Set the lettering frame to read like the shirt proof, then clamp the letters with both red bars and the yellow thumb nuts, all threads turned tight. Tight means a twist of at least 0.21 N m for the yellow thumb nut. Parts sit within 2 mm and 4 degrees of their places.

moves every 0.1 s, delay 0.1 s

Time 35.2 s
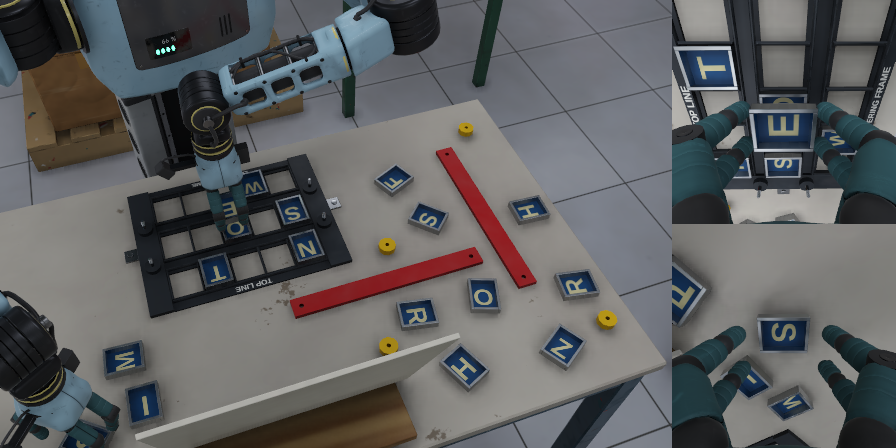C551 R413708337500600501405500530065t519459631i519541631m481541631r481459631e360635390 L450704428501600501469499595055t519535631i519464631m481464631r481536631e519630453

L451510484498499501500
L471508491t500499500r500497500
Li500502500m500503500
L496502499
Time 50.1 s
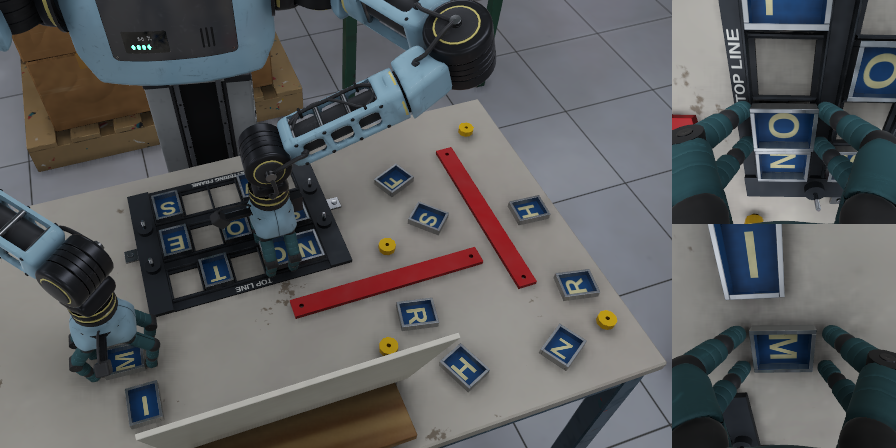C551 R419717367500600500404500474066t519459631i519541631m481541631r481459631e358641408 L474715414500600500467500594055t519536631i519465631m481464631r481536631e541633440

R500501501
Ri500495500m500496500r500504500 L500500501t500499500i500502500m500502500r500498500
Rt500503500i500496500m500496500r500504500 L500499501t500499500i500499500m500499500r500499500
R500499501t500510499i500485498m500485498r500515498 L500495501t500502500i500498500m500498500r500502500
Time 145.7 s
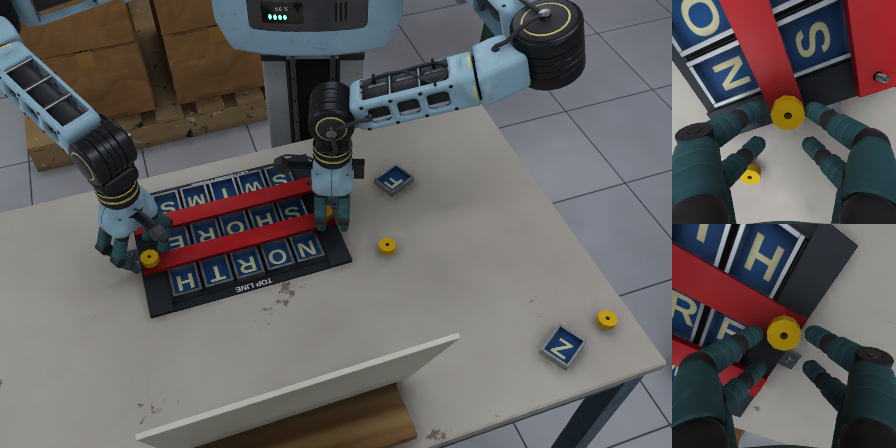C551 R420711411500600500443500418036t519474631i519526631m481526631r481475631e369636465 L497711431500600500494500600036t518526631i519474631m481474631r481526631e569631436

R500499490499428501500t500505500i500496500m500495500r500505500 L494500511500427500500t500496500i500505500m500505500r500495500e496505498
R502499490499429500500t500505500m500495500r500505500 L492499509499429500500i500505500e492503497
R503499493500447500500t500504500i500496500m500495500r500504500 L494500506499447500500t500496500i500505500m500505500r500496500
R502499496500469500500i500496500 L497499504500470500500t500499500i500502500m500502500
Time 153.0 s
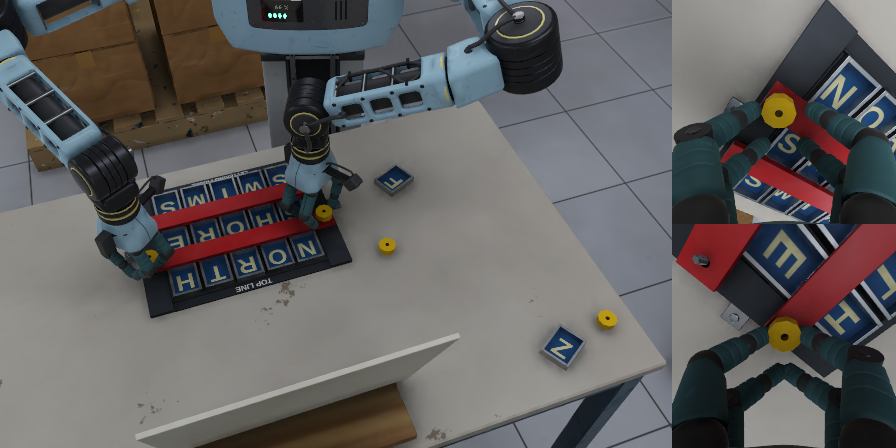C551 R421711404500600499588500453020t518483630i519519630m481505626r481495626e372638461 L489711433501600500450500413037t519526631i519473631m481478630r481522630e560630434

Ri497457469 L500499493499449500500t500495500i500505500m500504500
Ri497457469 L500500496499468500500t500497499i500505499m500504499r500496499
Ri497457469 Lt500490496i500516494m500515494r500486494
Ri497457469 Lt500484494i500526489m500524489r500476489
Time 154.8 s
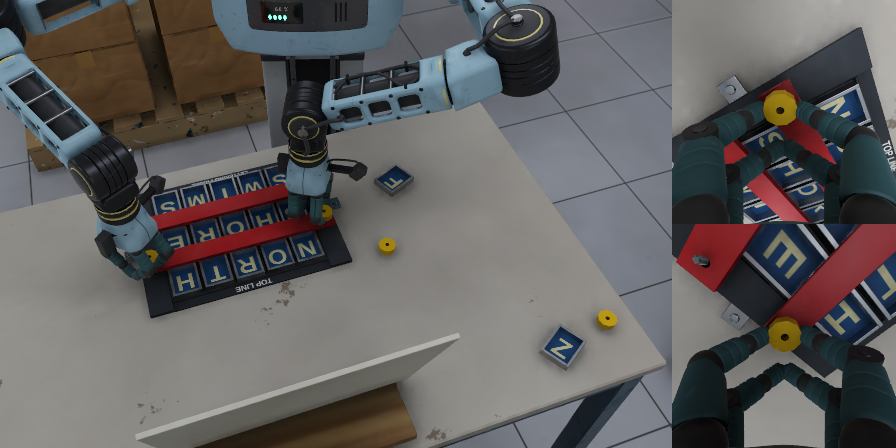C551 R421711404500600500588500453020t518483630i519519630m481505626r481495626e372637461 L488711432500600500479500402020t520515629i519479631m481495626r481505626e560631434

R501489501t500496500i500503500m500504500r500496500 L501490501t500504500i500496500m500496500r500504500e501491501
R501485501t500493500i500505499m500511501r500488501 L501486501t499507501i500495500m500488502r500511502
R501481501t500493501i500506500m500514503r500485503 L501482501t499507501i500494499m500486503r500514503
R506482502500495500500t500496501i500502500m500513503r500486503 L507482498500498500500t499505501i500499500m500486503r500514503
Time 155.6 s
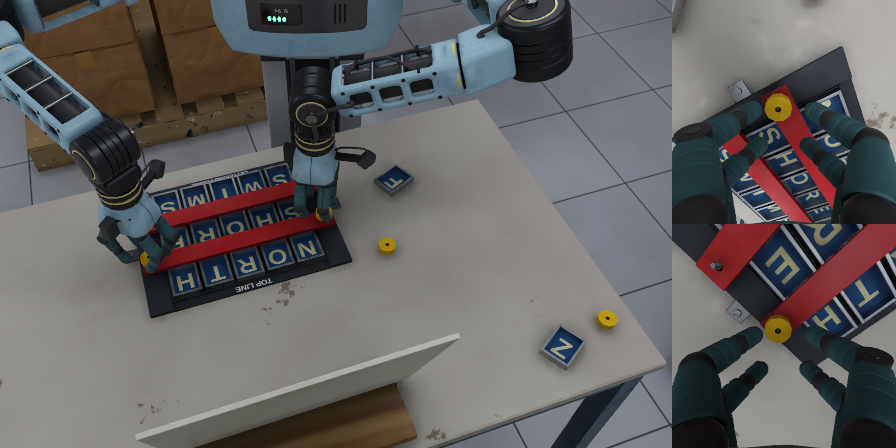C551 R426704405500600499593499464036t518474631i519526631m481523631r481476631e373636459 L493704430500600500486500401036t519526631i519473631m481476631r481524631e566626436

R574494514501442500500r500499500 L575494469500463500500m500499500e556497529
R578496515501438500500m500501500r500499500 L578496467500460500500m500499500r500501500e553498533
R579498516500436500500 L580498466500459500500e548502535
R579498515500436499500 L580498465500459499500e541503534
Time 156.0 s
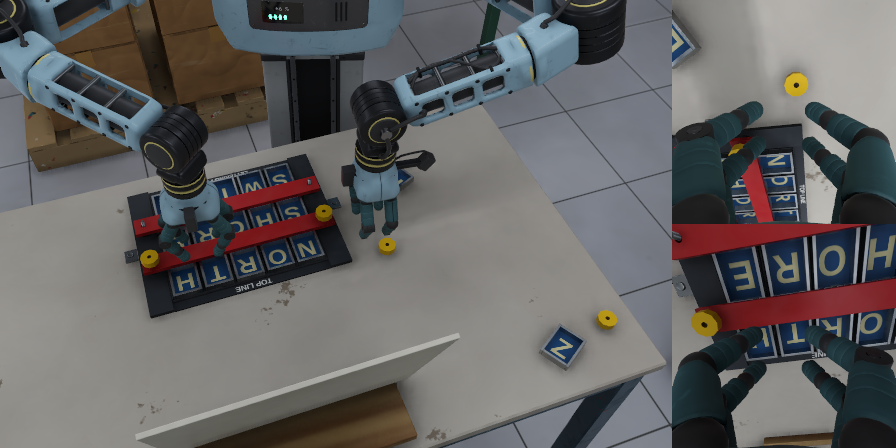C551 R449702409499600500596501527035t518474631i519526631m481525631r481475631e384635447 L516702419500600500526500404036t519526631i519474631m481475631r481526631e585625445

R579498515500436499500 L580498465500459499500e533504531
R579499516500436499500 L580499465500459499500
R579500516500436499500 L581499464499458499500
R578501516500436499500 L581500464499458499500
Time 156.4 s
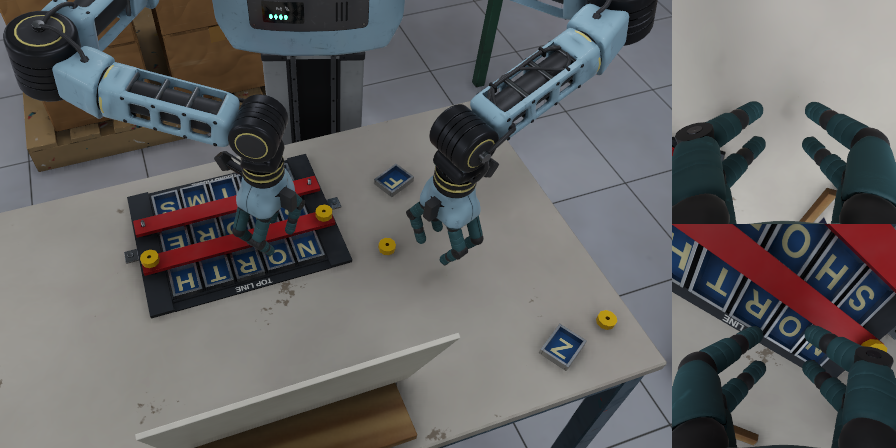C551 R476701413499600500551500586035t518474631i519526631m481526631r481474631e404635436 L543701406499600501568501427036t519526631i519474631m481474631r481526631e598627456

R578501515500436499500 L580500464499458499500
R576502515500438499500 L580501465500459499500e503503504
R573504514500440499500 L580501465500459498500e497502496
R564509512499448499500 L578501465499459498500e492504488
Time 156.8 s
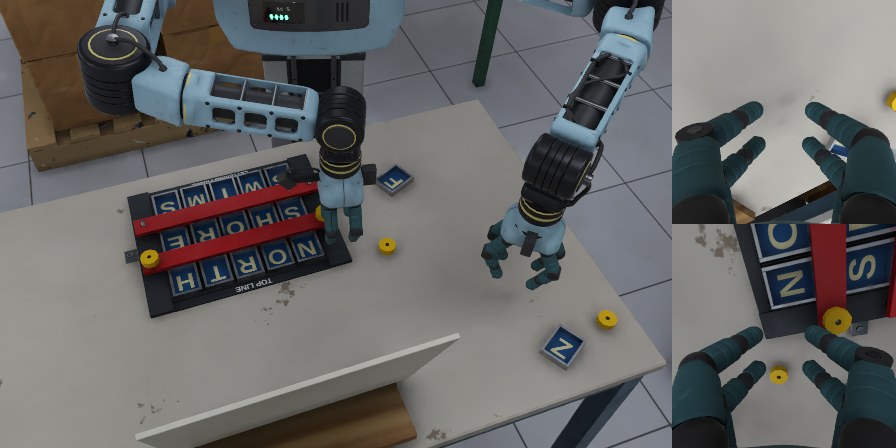C551 R503702418499600501478499598035t518474631i519526631m481526631r481474631e429637431 L570702394499600500595501468035t519526631i519474631m481474631r481526631e603629462

R551516510499458499500 L574502466499461498500e487508483
R533517507499472499500 L564507471499465499500e483512476
R516511503499485499500 L551514477499473499500e480514475
L534516484499481498500
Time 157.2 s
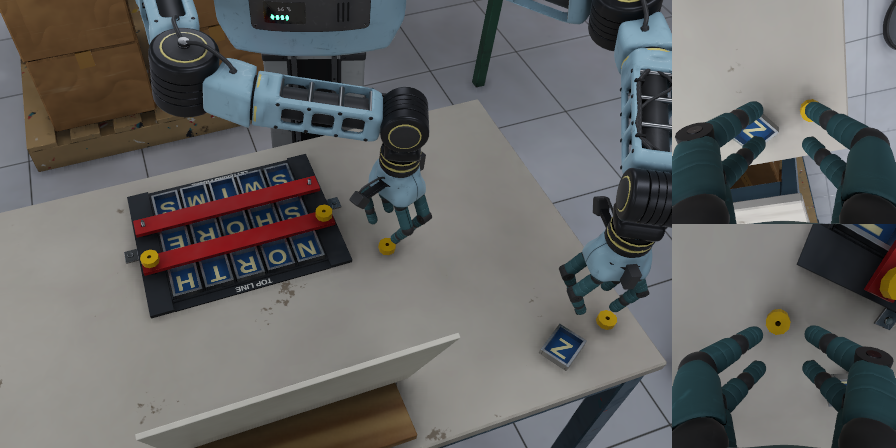C551 R523706422499600500431499572035t518474631i519526631m481526631r481474631e448640434 L596703382499600501599501513035t519526631i519474631m481474631r481526631e599631457

L517511492
hold
R499500501 L500500500
hold
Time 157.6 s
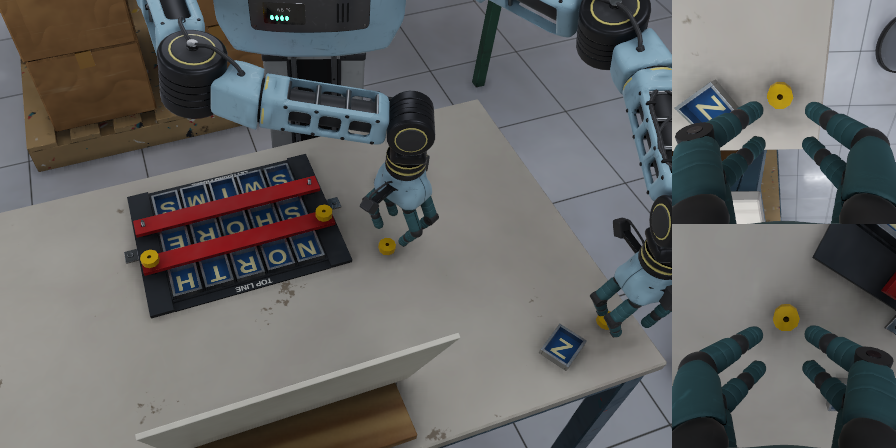C551 R524708421500600500427500569035t518474631i519526631m481526631r481474631e449640435 L605707378500600500596500529035t519526631i519474631m481474631r481526631e595634452

hold
hold
hold
R498499501 L498498501
R497500500 L497498501
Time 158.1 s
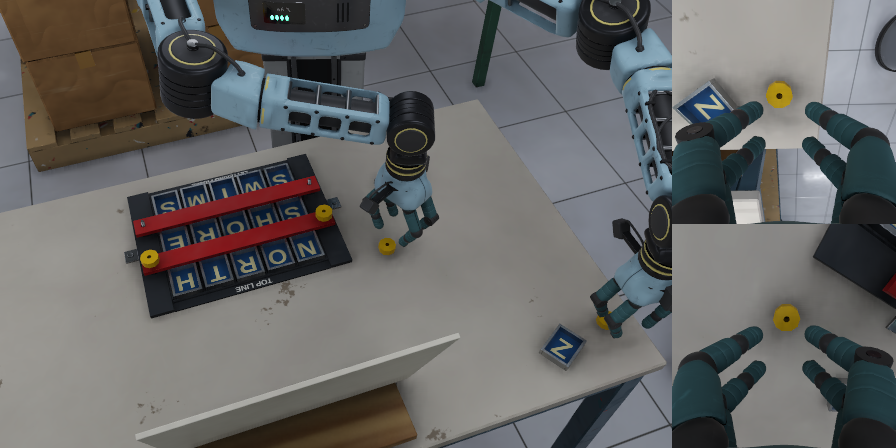C551 R524708421500600500428500569035t518474631i519526631m481526631r481474631e449641435 L605708378500600500596500529035t519526631i519474631m481474631r481526631e595634452

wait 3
R499499501
hold
L498499502500499500500
R499504501500506500500 L498505503500493500500
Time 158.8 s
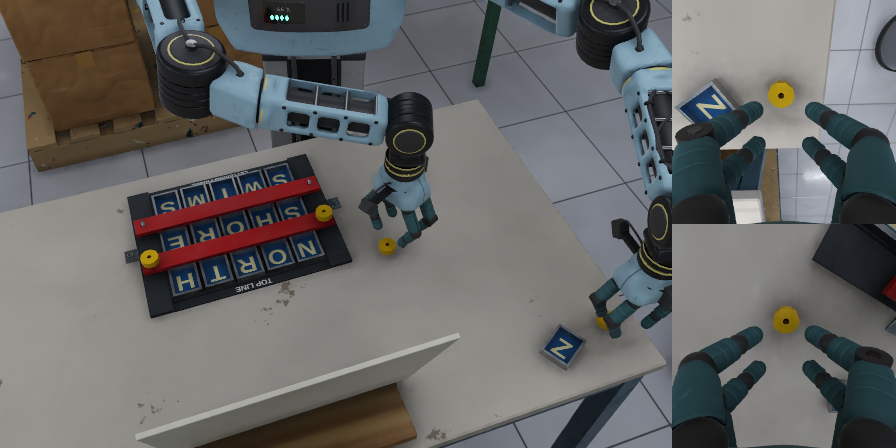C551 R524708421500600500428500569035t518474631i519526631m481526631r481474631e449641435 L605707378500600500596500529035t519526631i519474631m481474631r481526631e595634452

R498511500500515500500 L498512503500486500500
R498518500500521500500 L499519504500481500500
R499521499500522500500 L500522503500480500500
R500519499500516499500 L500519502500485500500
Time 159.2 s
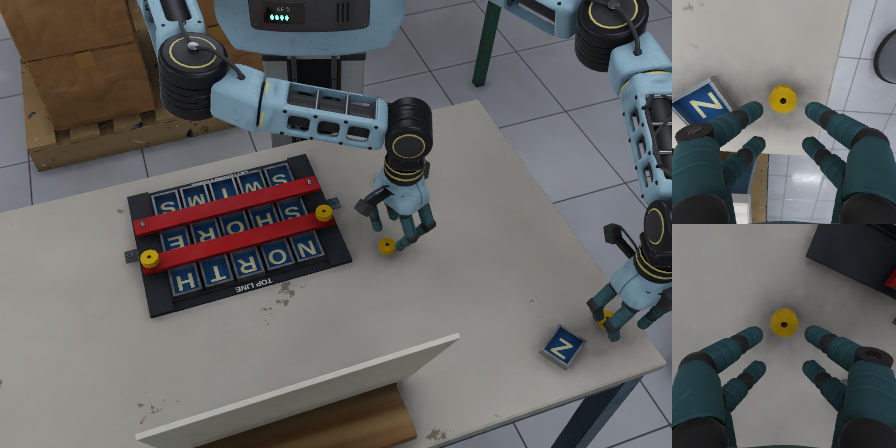C551 R523711421499600500437500578035t518474631i519526631m481526631r481474631e449642435 L604711378500600500591500541035t519526631i519474631m481474631r481526631e595636452

R500513500t501503500i500497500m500497500r500503500 L499513502500491500500t500497500i500503500m500503500r500497500
R499507501t501505500i500496500m500495500r500505500 L499506502t500495500i500505500m500505500r500495500
R498503501t500505500i500496500 Lt500495500
Rt500505500i500496500m500495500r500505500 L499500502t500495500i500505500m500505500r500495500
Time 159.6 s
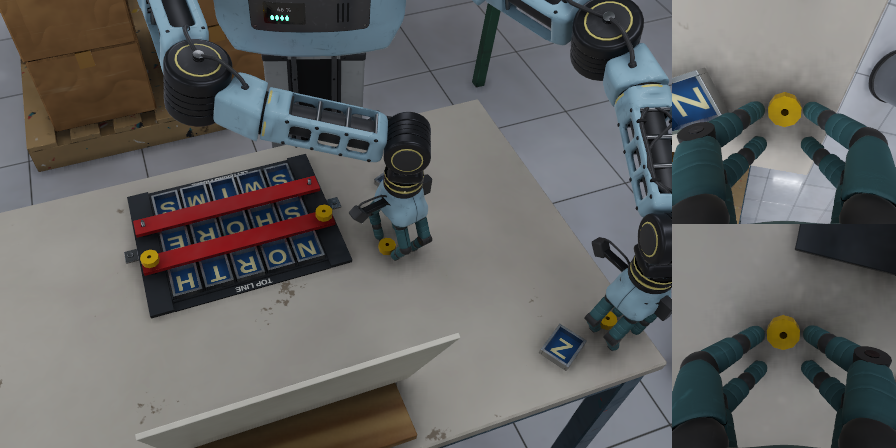C551 R524716421500600500449500586031t519477631i519524631m481524631r481477631e450645435 L605717378500600500585500553031t519523631i519476631m481476631r481524631e594638451

Rt500501500i500499500m500499500r500501500 Lt500498499i500504499m500504499r500497499
Rt500505498i500492498m500492498r500508498 Lt500490497i500516495m500515495r500485495
Rt500512495i500481493m500482493r500518493 Lt500483492i500527488m500525488r500475488
Rt500517493i500474489m500475489r500525489 Lt500482492i500527487m500524488r500476488
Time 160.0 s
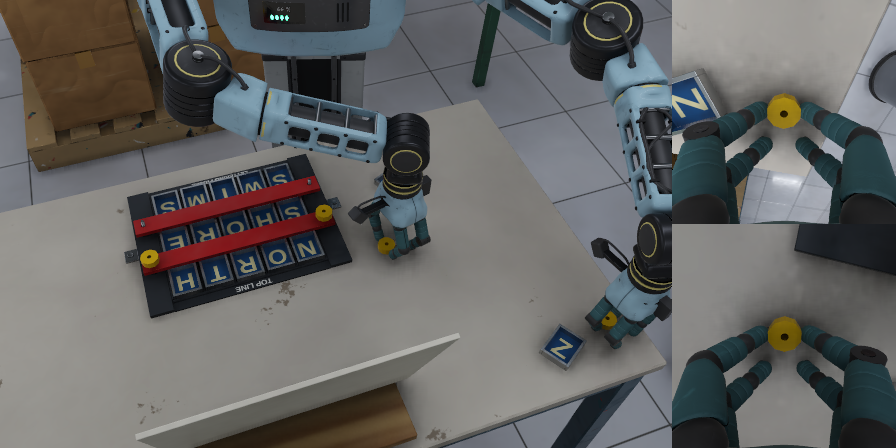C551 R524717421500600500449500586024t519480631i519521631m481519631r481481631e450645435 L605717379500600500585500553023t519519631i519480631m481484630r481517630e594639451

Rt500514495i500477491m500483492r500517492 Lt500484494i500525489m500513494r500487494
Rt500513496i500479492m500493497r500507497 Lt500487496i500521491m500506498r500494498
Rt500511497i500483494m500496499r500503499 Lt500489497i500519493m500504499r500496499
Rt500509498i500485495m500499500r500501500 Lt500490497i500516494m500502500r500498500
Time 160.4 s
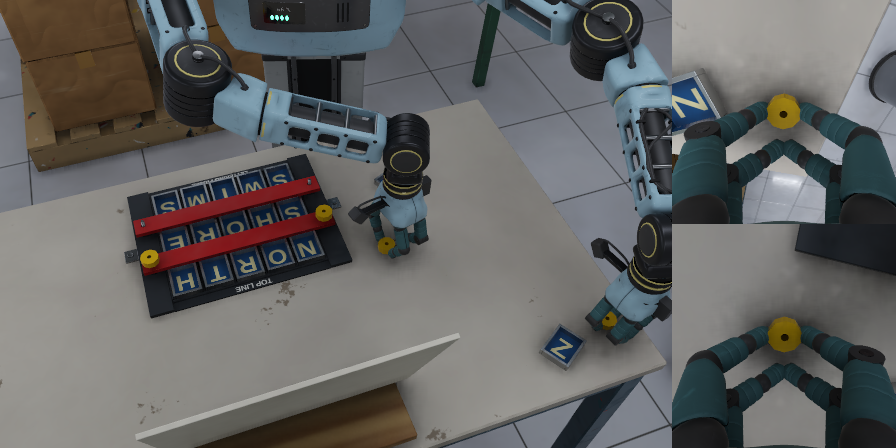C551 R524717421500600500449500586021t519482630i519519630m481506626r481494626e450645435 L605717378500600500585500553021t519518630i519481631m481494626r481506626e594639451

Rt500510497m500498499r500502499 Lt500489497i500517494m500503499r500497499
R499498501t500519492i500471486m500485491r500515492 L499497501t500480492i500530485m500516491r500484491
R499495501t500529484i500458473m500472479r500528480 L499494501t500470484i500542472m500528479r500472479
R499488501t500530484i500457471m500471479r500528479 L499487502i500543470m500528478r500472478
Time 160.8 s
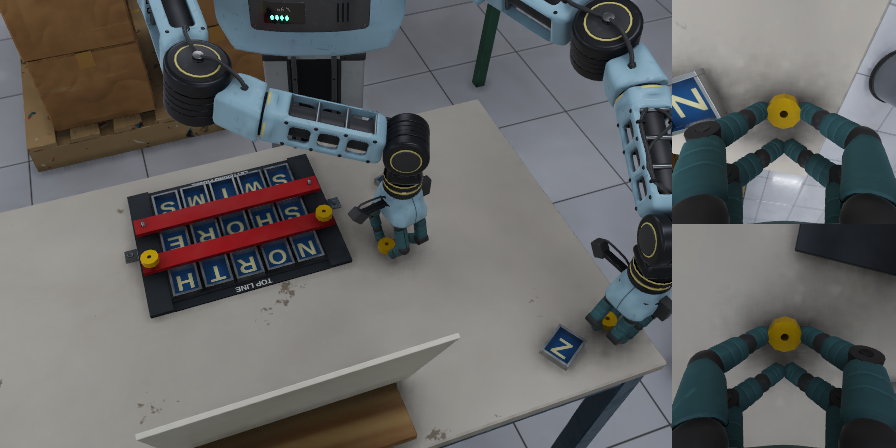C551 R524717421500600500449500586021t519482630i519519630m481506626r481494626e450645435 L605717378500600500585500553021t519518630i519481631m481494626r481506626e594639451

R498479501t500530484i500456470m500471478r500528478 L498479502t500470483i500544469m500528478r500471478
R489470502500492500500t500529484 L490469507499497500500t500470484i500545469r500472479
R477464502500482500500 L480463513500492500500
R458468503500466500500 L465467524500484500500e519477523
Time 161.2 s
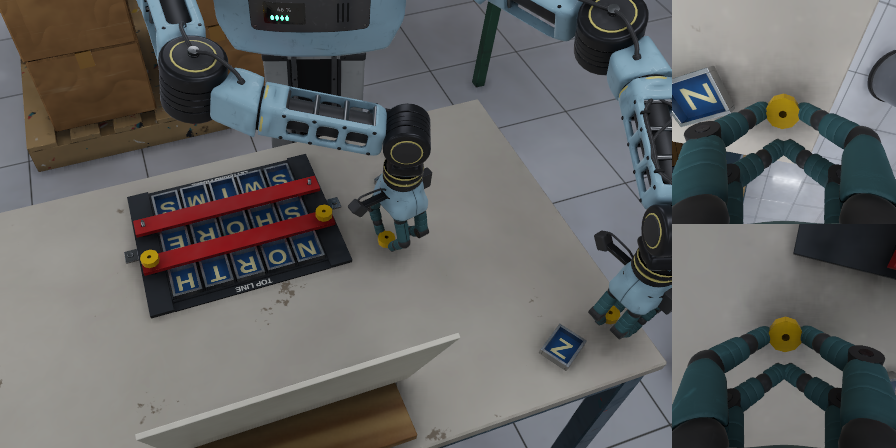C551 R523711421500600500447500585020t519484630i519519630m481505626r481495626e448642435 L604711379500600500584500554020t518517630i519481631m481495626r481505626e596636453

R440477503500453501500 L451477533500477500500
R426487503500441501500 L439487541500472500500
R418493504500434501500 L432494545501468501500
R415496504500430501500 L429496547501467501500
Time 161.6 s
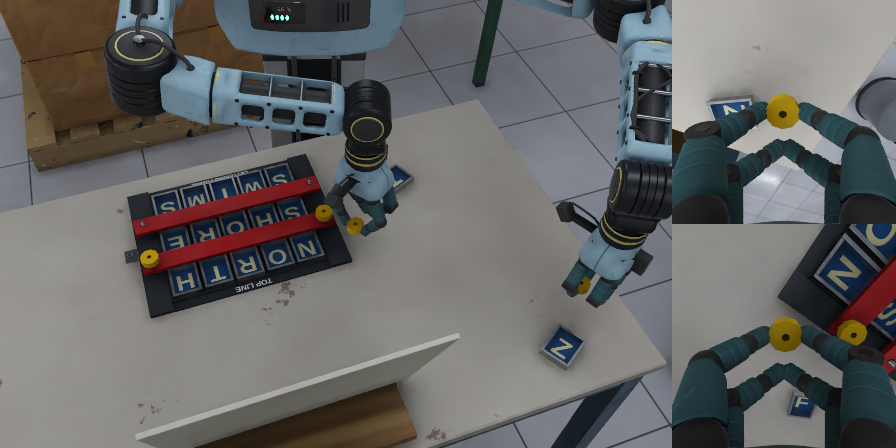C551 R506702421500600499414501551020t519484630i519519630m481505626r481495626e430636431 L590702388501600499570500572020t518517630i519481631m481495626r481505626e603629462

R413498505501429501500 L428498548501466501500e505495509
R413499505501428501500 L428498548500466501500e501493503
R413500505501428502500 L428499548500466501500
R413501504500428502500 L427500548501466501500
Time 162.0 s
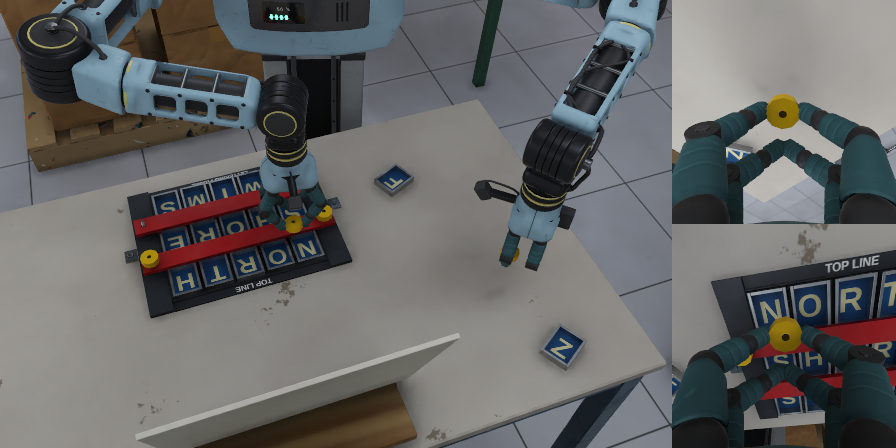C551 R478701422501600499404501472020t519484630i519519630m481505626r481495626e402634436 L567701403501600499537500593020t518517630i519481631m481495626r481505626e606627467

R413501504500429501500 L428500548501466501500
R412502504501429501500 L428500548501466501500e481493474
R413502504501429501500 L428501548501466501500e476490469
R416504504500431502500 L428501549501466501500e467490463
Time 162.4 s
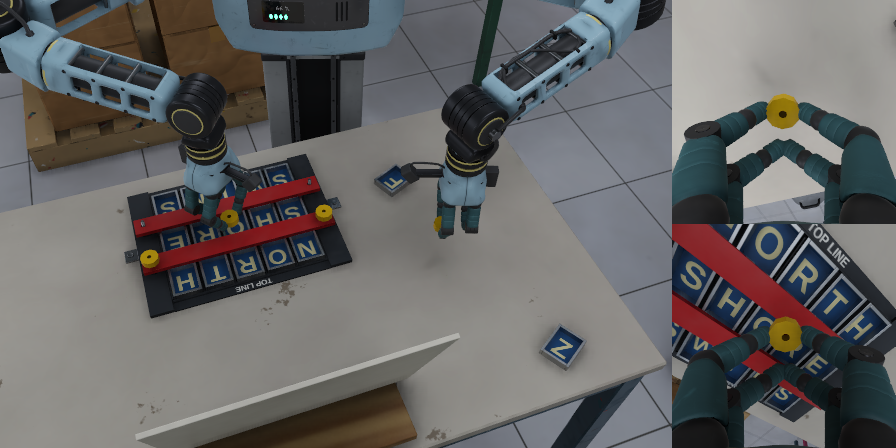C551 R448701424501600499456500410020t519484630i519519630m481505626r481495626e378634453 L542701419501600499499501600020t518517630i519481631m481495626r481505626e602625462

R420505504500434501500 L428502548500466501500e457492458
R433508504500444501500 L429502548500466501500e450494457
R447509504500456501500t500529485i500455469 L429502548500467502500e441496458
R467508503500473502500 L431504547501468502500
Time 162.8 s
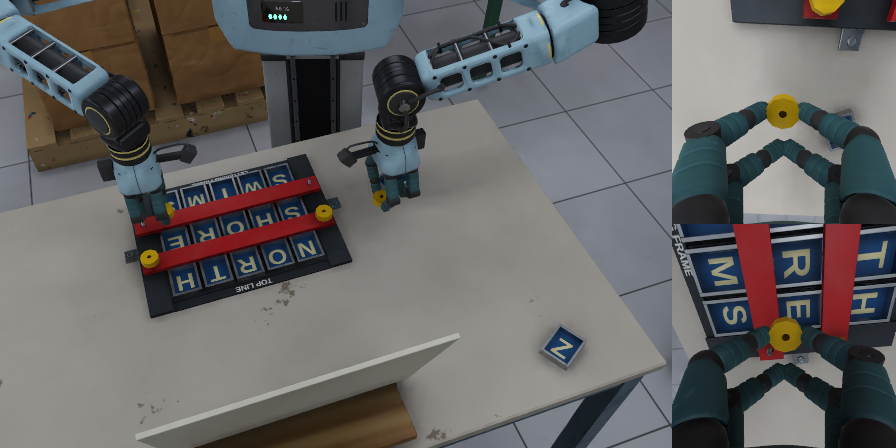C551 R421703425501600500531499405020t519484630i519519630m481505626r481495626e365635475 L518702435502600499460502592020t518517630i519481631m481495626r481505626e589622448

R484505502500486502500 L435506545501469502500
R495502501 L445508538501473501500
L457509530500479501500
R501499501 L473507520500487501500
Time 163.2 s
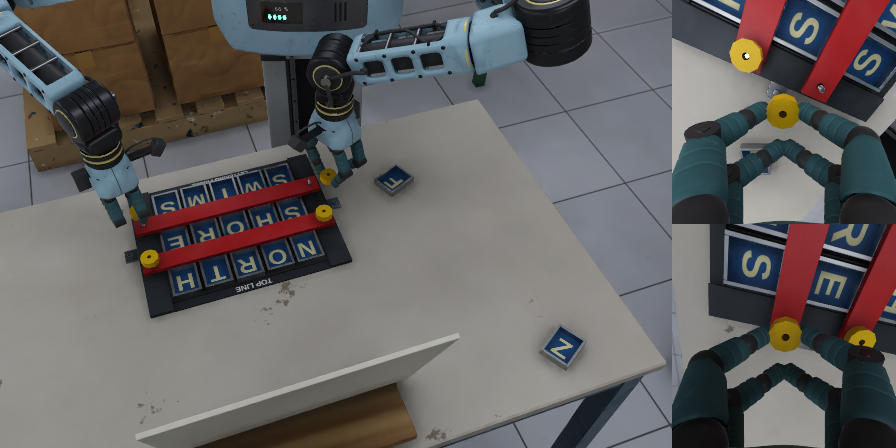C551 R413705425500600500553500415020t519483630i519519630m481505626r481495626e363636481 L496703449501600500430501572020t518517630i519481631m481495626r481505626e566622437

hold
L496502505
hold
L500500501t500471485i500545468
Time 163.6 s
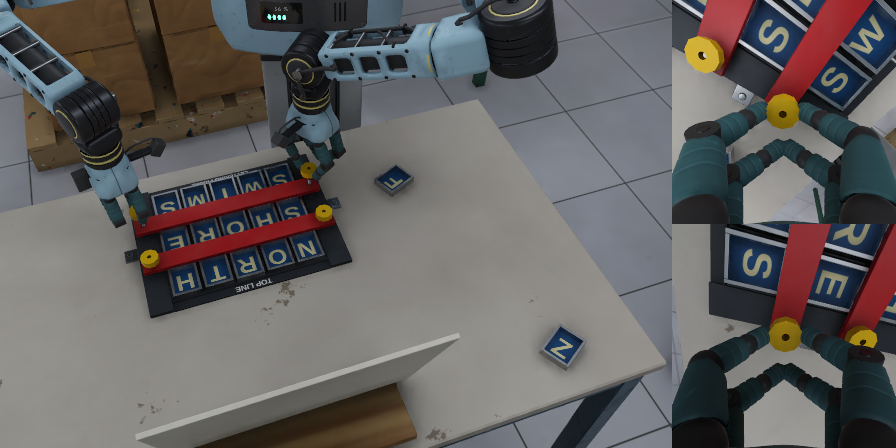C551 R413705425500600500553500415020t519483630i519519630m481505626r481495626e363636481 L489705454501600500423501563020t518517630i519481631m481495626r481505626e558624434

L500499501500500501500
hold
L501500501
R502499501
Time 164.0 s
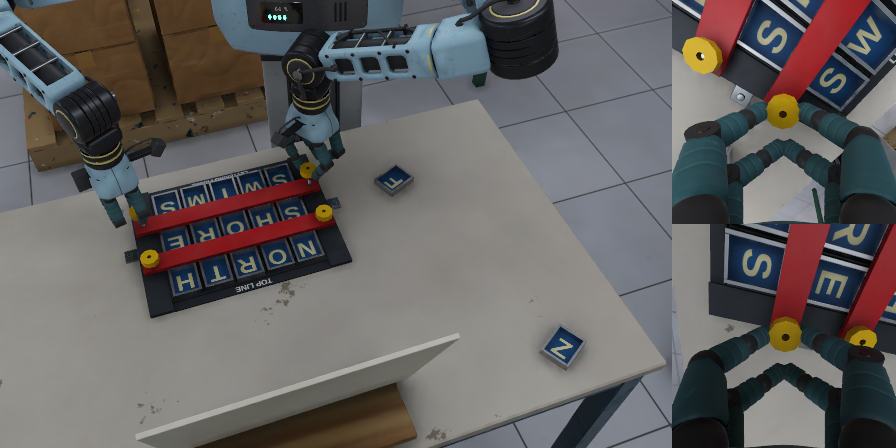C551 R413705425500600500553500415020t519483630i519519630m481505626r481495626e363636481 L489705454500600500423500563020t518517630i519481631m481495626r481505626e558624434

R503499501
hold
hold
hold
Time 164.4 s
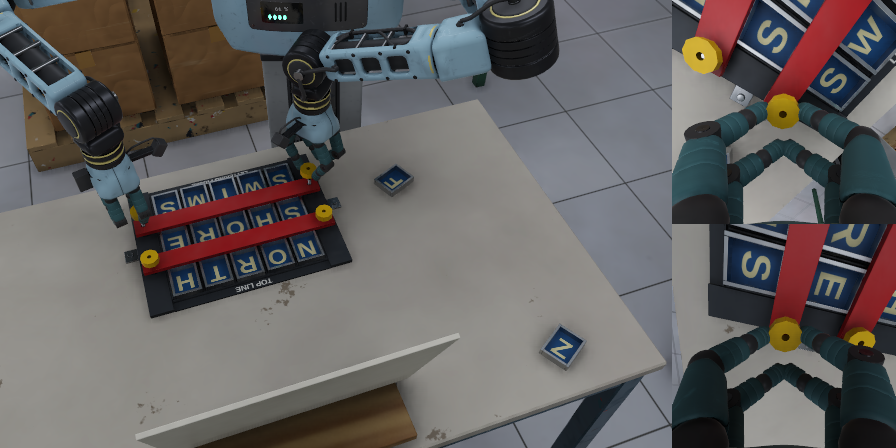C551 R413705425500600500553500415020t519483630i519519630m481505626r481495626e363636481 L489705454500600500423500563020t518517630i519481631m481495626r481505626e558624434

R500503502 L501503502
R500507503 L501507503
R500510503 L501510503
R500509502 L501509502
R501506500 L501506500
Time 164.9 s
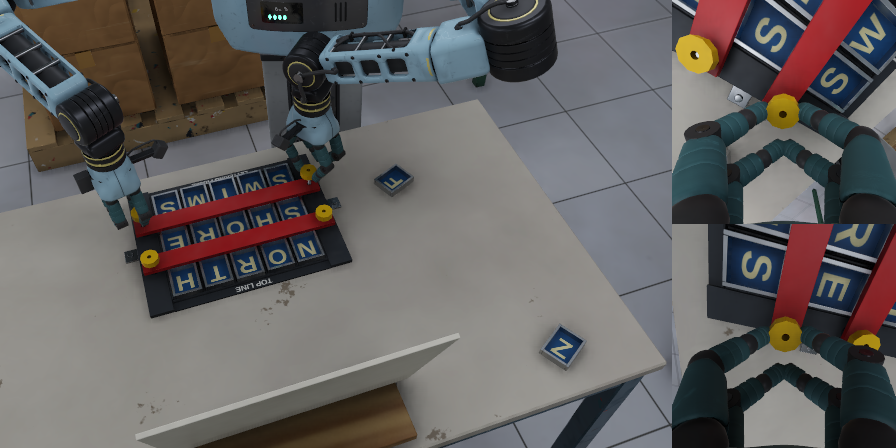C551 R413707426500600500553500415020t519483630i519519630m481505626r481495626e363636481 L489707455500600500423500563020t518517630i519481631m481495626r481505626e558626434

L502503499
R502502499 L503503499
R502502498
L503503499
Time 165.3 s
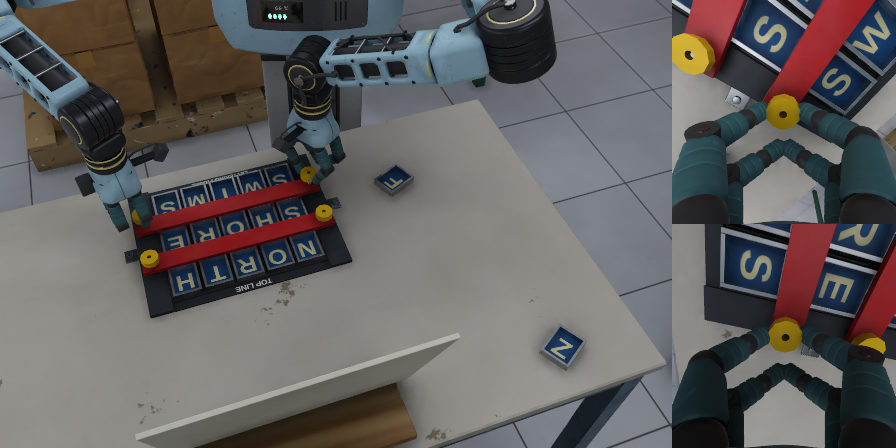C551 R413708426500600500553500415019t519483630i519519630m481505626r481495626e363636480 L489708455500600499423500563020t518517630i519481631m481495626r481505626e558626434

R503503498500500500500 L503503499
R502502500t500528486i500455468
R501501502 L501501502
R501501502 L501503502
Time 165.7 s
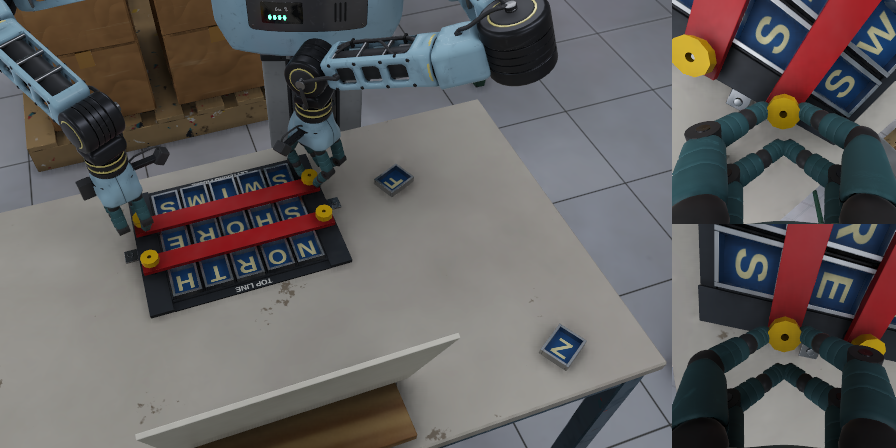C551 R413709425500600500553500415020t519483630i519519630m481505626r481495626e363637480 L490709454500600500423500564020t518517630i519481631m481495626r481505626e558627434

R501502502 L500504502
R501502502
R501501502
hold
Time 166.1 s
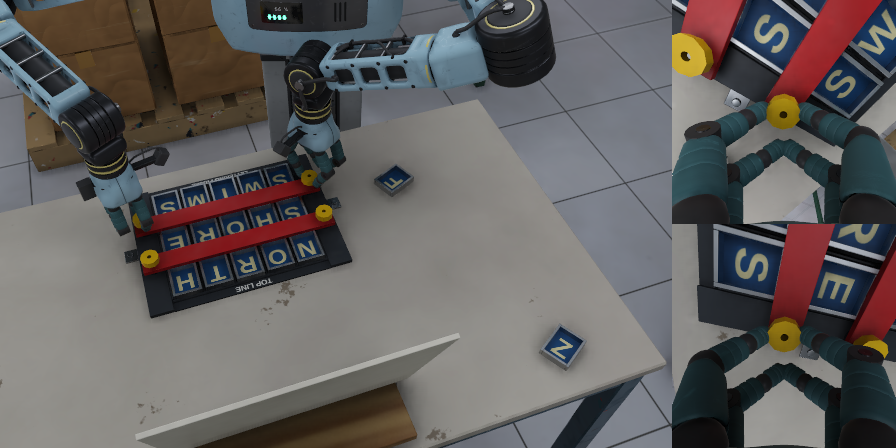C551 R413710425500600500553500415020t519483630i519518630m481505626r481495626e363637480 L490710454500600500423500563020t518517630i519481630m481495626r481505626e558627434

hold
R500500505500524500500 L503501498500524500500e500496501
R499500509500547500500 L505501495501547500500
R499500512500565500500 L506501492501565500500
R500500513500571500500 L505500490501571500500e504494502
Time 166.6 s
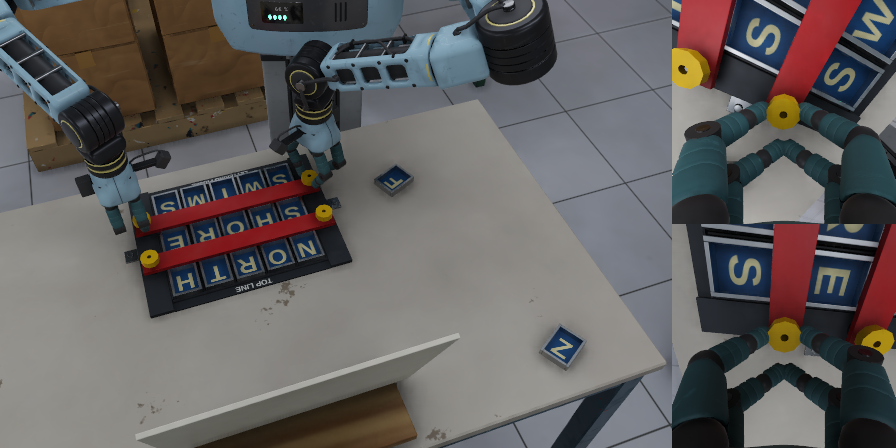C551 R413710426500600500534500406020t519483630i519519630m481505626r481495626e363637481 L490710454500600499438501578020t518517630i519481631m481495626r481505626e558626434

R503500513500573500500 L503500489500573500500e502494501
R505500513501573500500 L500500489500573500500e498495501
R507500512501573500500 L497500489500573500500e497498500
R509500510501572500500 L495500490500572500500e497499499
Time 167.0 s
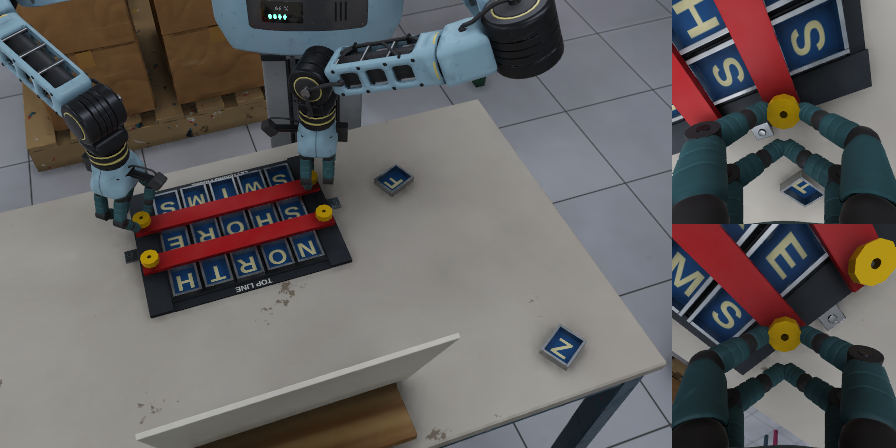C551 R413710430500600499453499412020t519483630i519519630m481505626r481495626e362637484 L491710450500600500516500599020t518517630i519482630m481495626r481505626e559624434

R511500508500572500500 L493500491500572500500e492498499
R512500506500572500500 L491500492500572500500
R512499504500573499500 L490500495500573500500
R512499501500573499500e502498489 L489500497500573500500
